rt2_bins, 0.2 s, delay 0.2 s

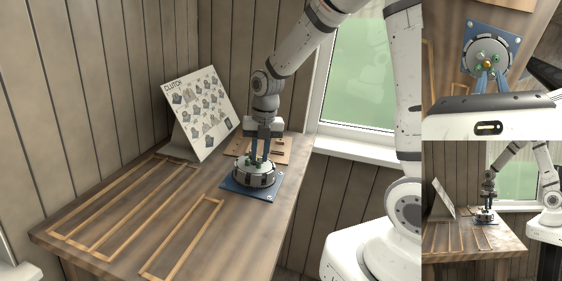R 154 -407 105, 0 -1 -100, -91 41 0, 21. Base. Camera 540 220 507, -31 -84 -44, -94 34 1

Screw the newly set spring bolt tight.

0 128 128 129 128 128 214 205 128 128 128
